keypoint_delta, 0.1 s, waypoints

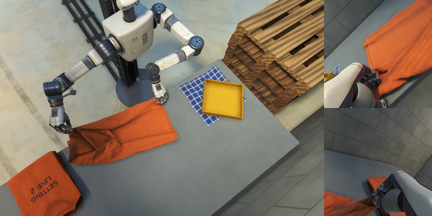R -453 974 302, 24 91 -34, -5 -34 -94, 0, tips 15 45 124, 24 49 125, 4 51 128, -13 47 122, -27 49 110. L -10 1191 592, 0 100 -1, -41 1 91, 35, tips 15 -22 124, 21 -71 126, 4 -72 125, -12 -72 122, -27 -74 109. Base. Camera 2006, 2 91 40, 100 -2 0

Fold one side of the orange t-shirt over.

R501500499498500500498500500t502515494i496489496m501489494r500500500l500500500 L500503499504500494496501512t500496500i500507499m500504500r500504500l500503500 B500500500
